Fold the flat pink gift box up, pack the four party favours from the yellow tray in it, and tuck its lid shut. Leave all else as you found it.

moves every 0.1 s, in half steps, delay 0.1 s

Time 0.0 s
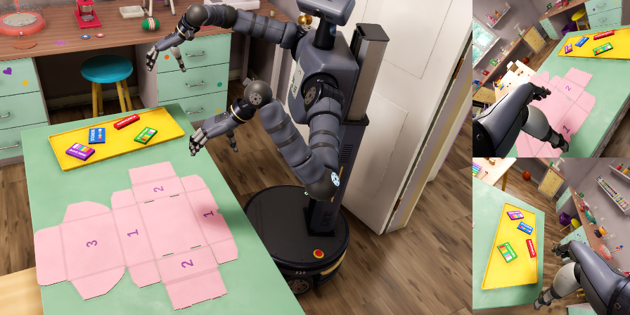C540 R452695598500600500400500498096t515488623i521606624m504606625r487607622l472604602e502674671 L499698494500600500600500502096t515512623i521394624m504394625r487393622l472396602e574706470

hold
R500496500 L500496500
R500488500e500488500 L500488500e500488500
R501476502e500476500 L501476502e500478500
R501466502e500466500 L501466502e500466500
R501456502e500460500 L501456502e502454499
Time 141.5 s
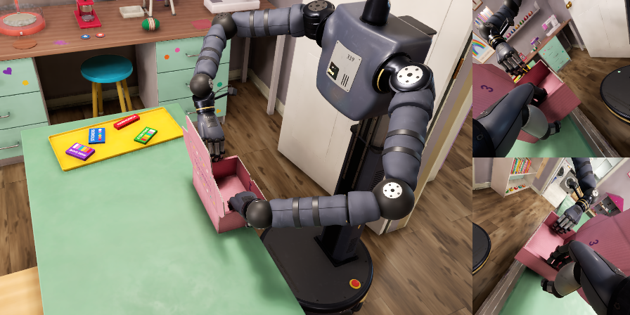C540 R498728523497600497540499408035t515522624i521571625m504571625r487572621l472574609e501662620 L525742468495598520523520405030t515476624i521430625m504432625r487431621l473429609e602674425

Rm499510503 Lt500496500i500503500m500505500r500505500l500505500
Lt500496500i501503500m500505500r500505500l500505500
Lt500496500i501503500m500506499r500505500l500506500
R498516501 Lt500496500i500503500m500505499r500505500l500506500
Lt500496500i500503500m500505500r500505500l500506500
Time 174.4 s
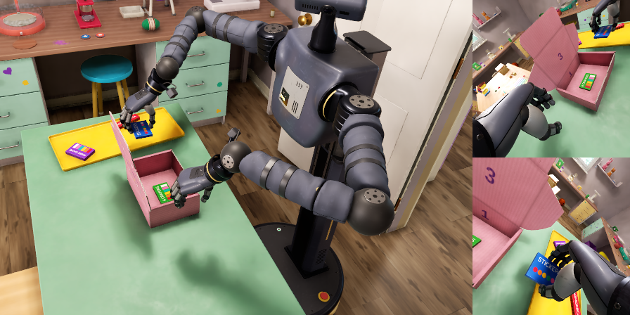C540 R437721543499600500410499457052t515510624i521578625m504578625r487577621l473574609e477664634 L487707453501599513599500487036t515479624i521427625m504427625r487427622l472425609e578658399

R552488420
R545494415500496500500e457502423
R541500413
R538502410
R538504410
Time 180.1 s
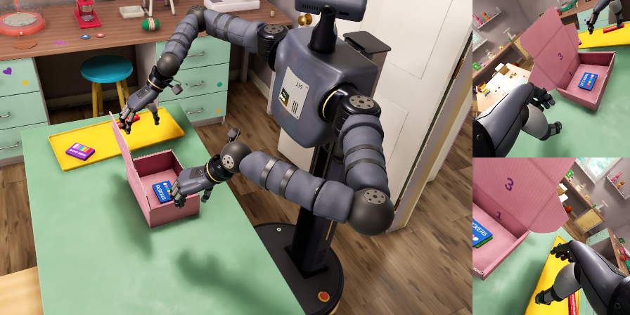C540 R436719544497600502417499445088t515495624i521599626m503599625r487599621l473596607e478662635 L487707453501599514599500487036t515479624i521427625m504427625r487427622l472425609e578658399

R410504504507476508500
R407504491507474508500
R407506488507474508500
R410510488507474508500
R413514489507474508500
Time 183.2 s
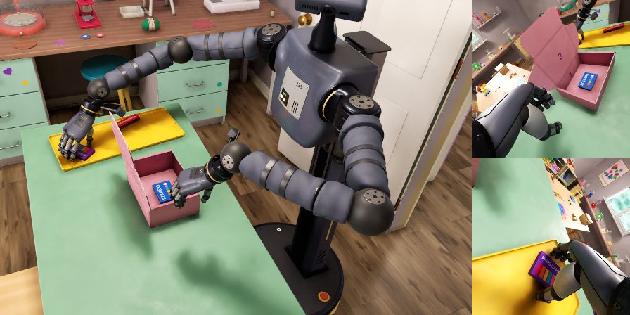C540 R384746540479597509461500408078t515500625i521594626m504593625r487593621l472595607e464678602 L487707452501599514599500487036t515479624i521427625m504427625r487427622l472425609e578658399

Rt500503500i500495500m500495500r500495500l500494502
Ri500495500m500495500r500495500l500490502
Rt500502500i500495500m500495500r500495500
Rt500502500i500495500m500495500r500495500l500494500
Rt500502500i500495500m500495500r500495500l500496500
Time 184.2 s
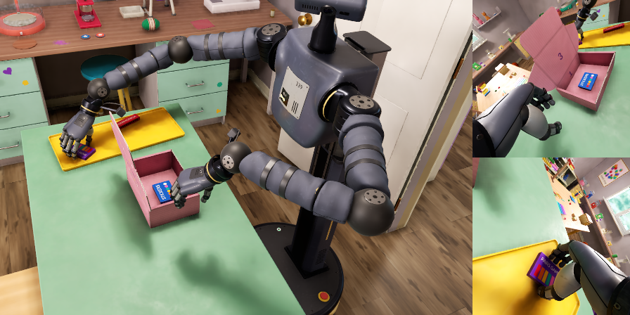C540 R384746540479597509461500408057t516508625i520582625m504578626r487577621l472577609e464678602 L487707452501599514599500487036t515479624i521427625m504427625r487427622l472425609e578658399

Rt499499500i501495500m500500499r500495500l500495500
Ri500495500r500495500l500495500
Ri500495500r500495500l500495500
Ri500495500r500495500l500495500
Ri500495500r500498500l500495500
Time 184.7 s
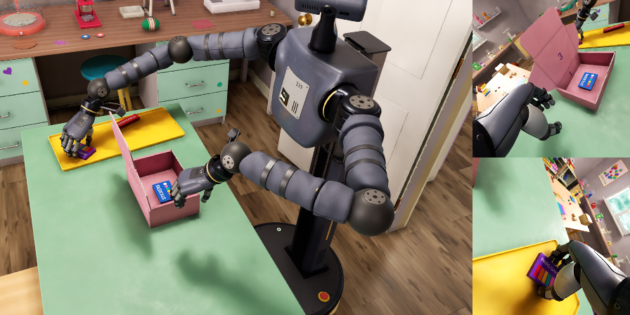C540 R384746540479597509461500408056t515506625i521577625m504577625r487570622l472569609e464678602 L487707452501599514599500487036t515479624i521427625m504427625r487427622l472425609e578658399

Ri500495500m500501501r500501500l500495500
Rt500499500i500498500l500495500
Rt500504500m500499500r500502500l500509500
Rt501509499i500496499l500510500
Rt501513499i500494499m500497499
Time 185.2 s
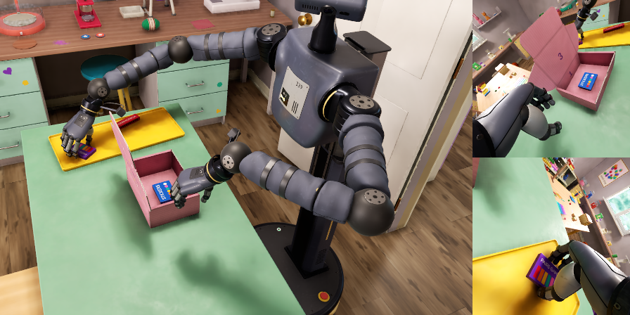C540 R384746540479597509461500408055t515506625i521575626m504577625r487571622l472568610e464678602 L487707452501599514599500487036t515479624i521427625m504427625r487427622l472425609e578658399

Rt501510500
Rt500512500i500489499m500495500r500498500l500497500
hold
Ri500490499
Rt501513499r500498499
R500500500
R500494500
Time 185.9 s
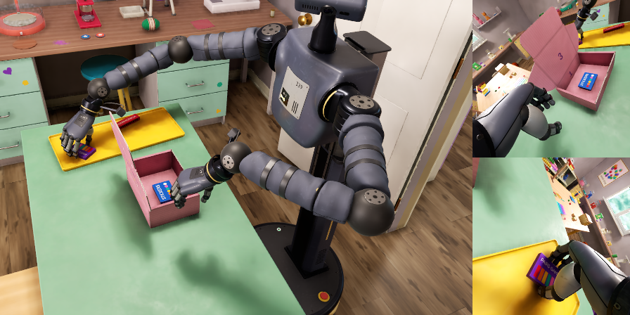C540 R384746540479597509461500408052t515508625i521575626m504575625r487570622l472570609e464678602 L487707452501599514599500487036t515479624i521427625m504427625r487427622l472425609e578658399

R500482500
R500464500e499476511
R503450500e498470515
R515446502500504500500e504464531
R532448506500510500500t500514499i500490498r501500500
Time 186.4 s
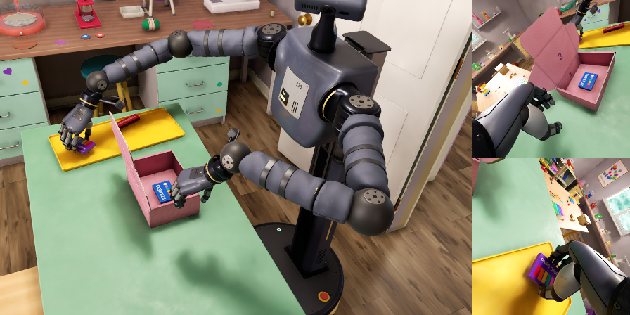C540 R384738540479597509460500408052t515508624i521575626m504575625r487570621l472570609e464674604 L487707452501599514599500487036t515479624i521427625m504427625r487427622l472425609e578658399

R554454513500516500500
R574460518500520500500
R588464518499524498500
R592466517499526498500
R594474516499528498500
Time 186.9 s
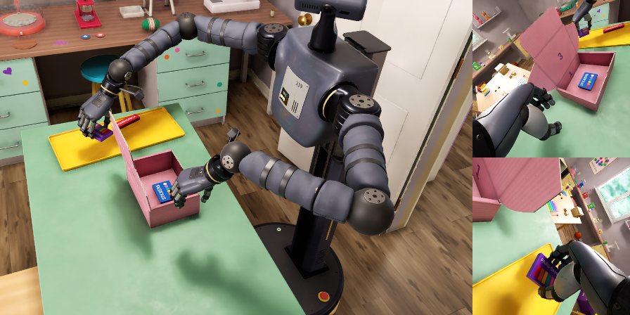C540 R402727544481597513445500416052t515508624i521574626m504575625r488570621l472570609e469665621 L487707453502599514599500487036t515479624i521427625m504427625r487427622l472425609e578657399

R594480513499532498500
R594488510500534497500e519492531
R595494505502534499500
R590494490502534499500
R583492473502530499500
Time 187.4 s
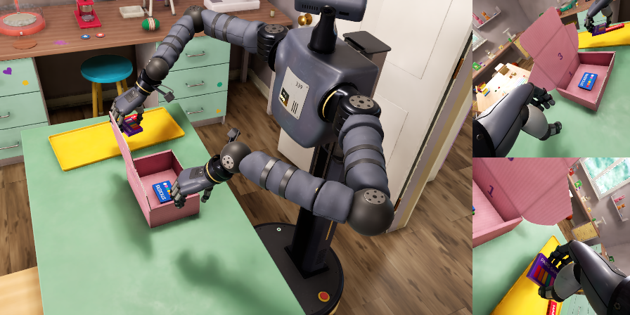C540 R428723547485597517423499436052t515508624i521574626m504575625r488570621l472570609e475662632 L487707453501599514599500487036t515479624i521427625m504427625r487427622l472425609e578658399

R571486448500526497500
R563484429500520497500
R555488417502514499500e452498406
R551494413502510499500
R546498409
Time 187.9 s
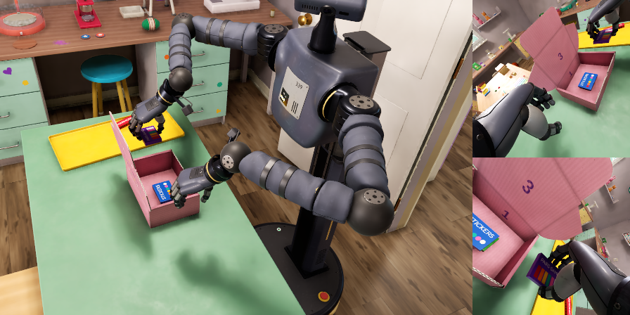C540 R445719531489597520412499452052t515508624i521574626m504575625r488570621l472570609e467664617 L487707452501599513599500487036t515479624i521427625m504427625r487427622l472425609e578658399

R543502409
R540504409
R539504408e489508393
R538504410e495504398
R535504419e502506408
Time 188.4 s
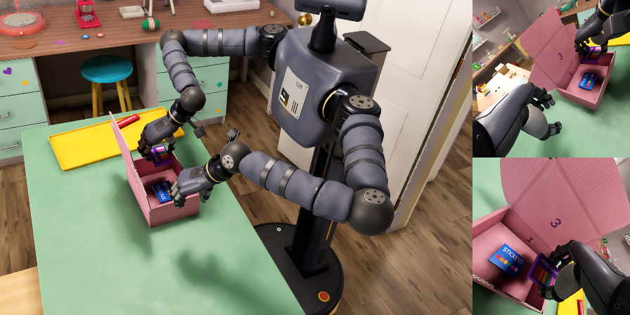C540 R456720506490597520411500454052t515508624i521574626m504575625r488570621l472570609e460666589 L487707452501599513599500487036t515479624i521427625m504427625r487427622l472425609e578658399

R527504439e504506432
R517502461
R508500482
hold
hold
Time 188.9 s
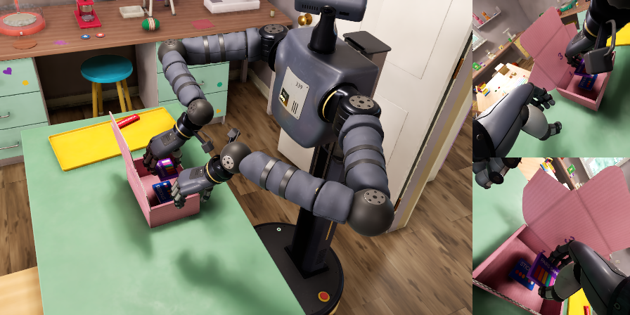C540 R461721494490597520411500454052t515508624i521574626m504575625r488570621l472570609e461667573 L487707452501599514599500487036t515479624i521427625m504427625r487427622l472425609e578658399

hold
R500512500
R500528500t502514499m500496498
R499548498
R497560500
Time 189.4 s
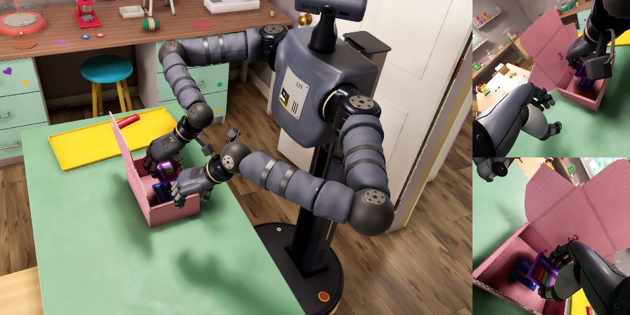C540 R461725494490597520411500453052t515508624i521574626m504575625r488570621l472570609e461669573 L487707452501599514599500487036t515479624i521427625m504427625r487427622l472425609e578658399

R500560500
R500554500e506524495
R500540500e505516496
R500528500e503512497
R500516500
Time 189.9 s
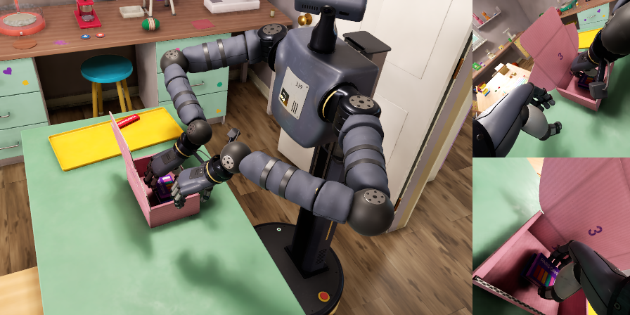C540 R461739494490597520411500454052t516508624i521574625m504575625r488570621l472570609e462676572 L487707452501599514599500487036t515479624i521427625m504427625r487427622l472425609e578658399

R500510500t500511500i499493499m500498500
R500506500t500504500i500498500m500499500
Rt500499500i500501500m500501500r500501500l500501500
Rt500498500i500502500m500502500r500503500l500503500
Rt500497500i500503500m500503500r500504500l500504500
Rt500496500i500504500m500504500r500505500l500505500
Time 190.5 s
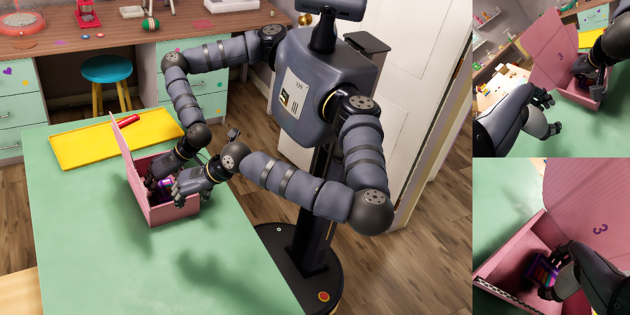C540 R461741494490597520411500453055t516506624i521576626m504576625r488571621l472571609e463678572 L487707452501599514599500487036t515479624i521427625m504427625r487427622l472425609e578658399

Rt500493500i500513500m500512500r500516501l500517500
Rt500498500m500511500r500516500l500518499
Rt500501500
Rt500503500m500503500
hold
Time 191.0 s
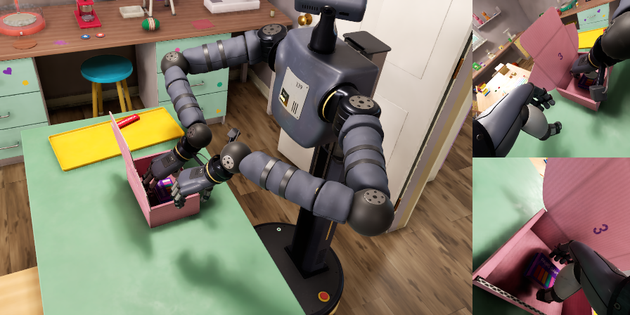C540 R461741494490597520411500453072t516501624i521589626m504588625r488589622l472591609e463678572 L487707452501599514599500487036t515479624i521427625m504427625r487427622l472425609e578658399

R500496500t499502500
R500494500
R501494502
R501492502
R500482500
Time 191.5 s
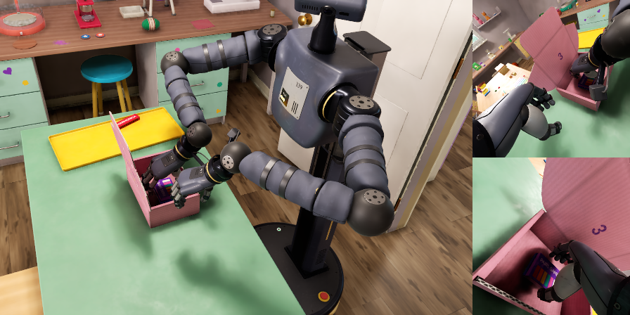C540 R461740494490597520411500453070t515504624i521590626m504589625r488590621l472592608e463678572 L487707452501599514599500487036t515479624i521427625m504427625r487427622l472425609e578658399

R500470500
R501448502
R502432506e493462504
R499432520
R489444536
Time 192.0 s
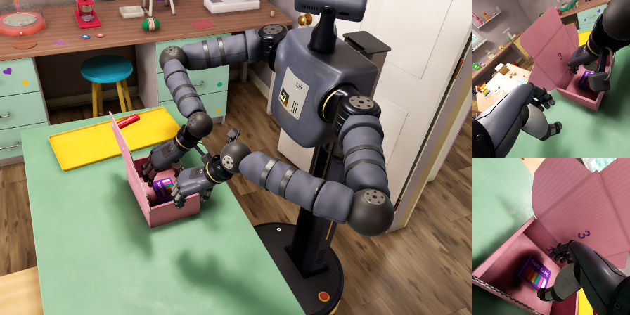C540 R461730494490597520412500453070t515504624i521590626m504589625r488590621l472592608e461672573 L487707452501599514599500487036t515479624i521427625m504427625r487427622l472425609e578658399

R478464559
R468478579
R464488590e502482597
R463490591e509482601
R463492591e517488602
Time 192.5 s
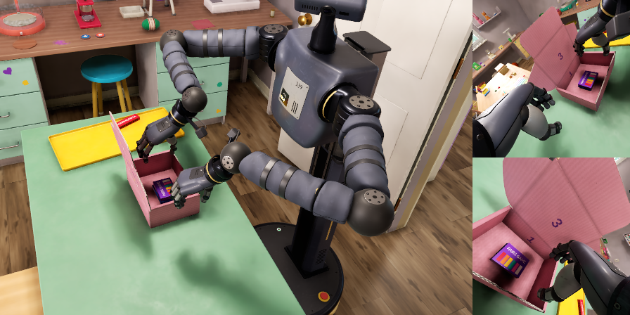C540 R455720511489597520411500453070t515504624i521590626m504589625r488590621l472592608e460666591 L487707452501599514599500487036t515479624i521427625m504427625r487427622l472425609e578658399

R464492590i500501500r499499500l500499500e523486599
R463494583500496500500t500505500i500499500m500499500
R462496576500488500500t500501500
R459500563500480500500t500504500m500498500
R458506553502472499500t500499500m500500501l500498501
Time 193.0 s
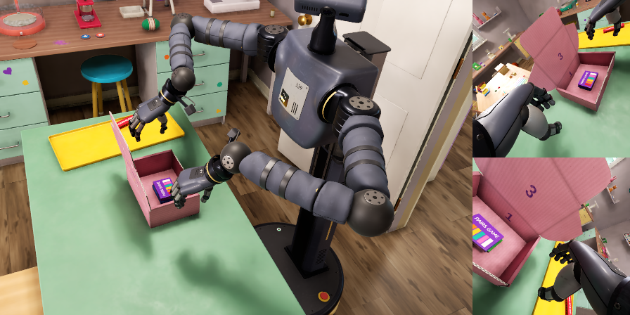C540 R445718534489597519413500450067t515506624i521589626m504589625r487589621l473591608e467663618 L487707452501599514599500487036t515479624i521427625m504427625r487427622l472425609e578658399

R457506545500466497500
R459508544500464497500m500501500l500499501
R463508540500464497500l500501500e534490548
R469508538500464497500e530488540
R475506535499464498500
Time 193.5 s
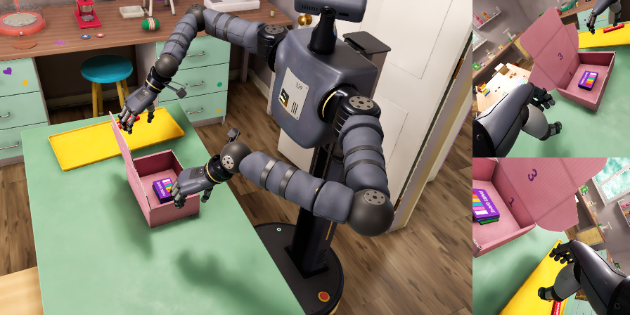C540 R434720547486598516433502426068t515506624i521589626m504589625r487589621l473589609e477662635 L487707452501599514599500487036t515479624i521427625m504427625r487427622l472425609e578658399

R481506533499464498500
R484504530500464497500
R485504529500464497500
R485506529499464498500
R484506530500464500500
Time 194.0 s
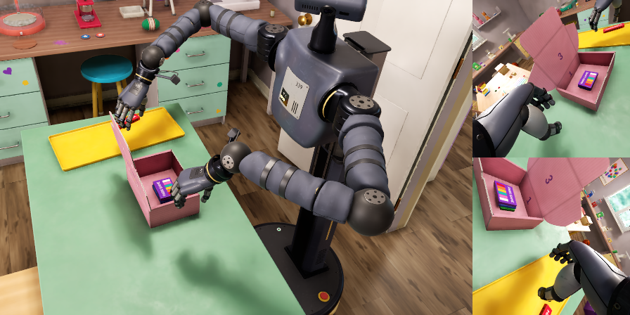C540 R429722555484598510460503408068t515506624i521589626m504589625r487589621l473590609e483660641 L487707452501599514599500487036t515479624i521427625m504427625r487427622l472425609e578658399

R484506530502464499500
R485506529500464497500
R485506529500464497500
R484506530500464497500
R484506527499464498500
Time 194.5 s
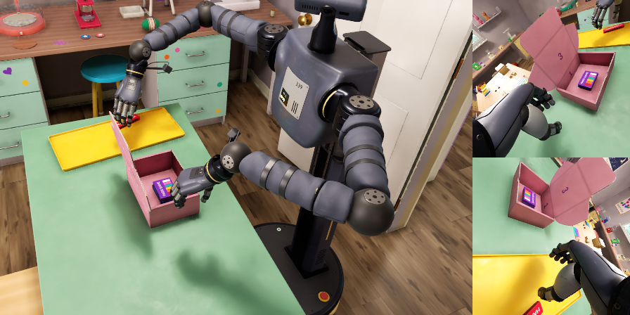C540 R424723563483598504492503400068t515506624i521589626m504589625r487589621l473590609e484661642 L487707452501599514599500487036t515479624i521427625m504427625r487427622l472425609e578658399

R484506527499464498500
R484506530502462499500e485502483
R484506530502462499500e483502480
R483506529500464497500e478504474
R483506529500464497500e475504471
